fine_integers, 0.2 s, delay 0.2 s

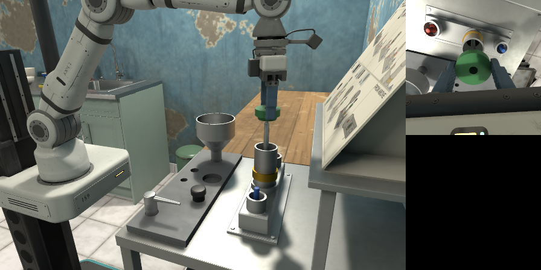R 675 63 250, 0 0 -100, 34 -94 0, 55. Camera 774 -539 417, -37 86 -35, 92 38 -4
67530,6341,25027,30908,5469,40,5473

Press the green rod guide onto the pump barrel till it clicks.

67602,6436,24358,30907,5471,42,4475
